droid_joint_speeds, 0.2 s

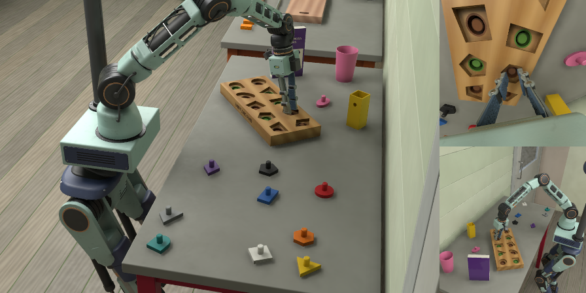R joints -19 44 37 86 -43 60 95, 495 356 966, 19 -9 -98, 42 91 0, 26. Torso joints 378. Base. Camera 677 -1547 1949, -19 84 -52, 98 22 1

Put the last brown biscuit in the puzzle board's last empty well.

[0.11, 0.02, 0.06, -0.37, 0.27, 0.50, -0.35, 0.81, 0.000, 0.000, 0.000, 0.00]
